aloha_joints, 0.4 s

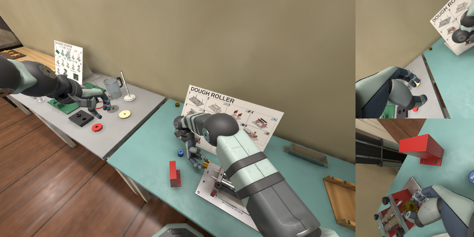R joints 103 -19 1 59 -31 -105 -6, 386 -116 955, -70 -71 7, -33 23 -91, 21, tips 13 23 104, 19 57 105, 5 57 105, -8 36 47. L joints 170 43 30 114 47 -20 -36, 476 257 1170, 0 0 -100, -98 19 0, 30, tips 13 -18 104, 20 -60 105, 5 -60 105, -8 -34 55. Torso joints 746. Base. Camera 136 2 1481, 70 -2 -72, -2 -100 0
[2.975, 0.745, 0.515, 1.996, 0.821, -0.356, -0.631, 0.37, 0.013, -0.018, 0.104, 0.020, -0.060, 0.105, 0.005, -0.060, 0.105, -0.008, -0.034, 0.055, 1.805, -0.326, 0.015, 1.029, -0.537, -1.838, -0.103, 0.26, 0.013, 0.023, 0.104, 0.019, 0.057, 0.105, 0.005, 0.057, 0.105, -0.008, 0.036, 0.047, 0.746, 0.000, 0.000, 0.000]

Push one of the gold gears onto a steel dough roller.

[2.974, 0.745, 0.515, 1.995, 0.820, -0.356, -0.632, 0.37, 0.013, -0.018, 0.104, 0.020, -0.060, 0.105, 0.005, -0.060, 0.105, -0.008, -0.033, 0.055, 1.811, -0.334, -0.040, 1.092, -0.578, -1.773, -0.108, 0.08, 0.016, 0.051, 0.092, 0.018, 0.041, 0.100, 0.004, 0.041, 0.098, -0.008, 0.035, 0.047, 0.746, 0.000, 0.000, 0.000]
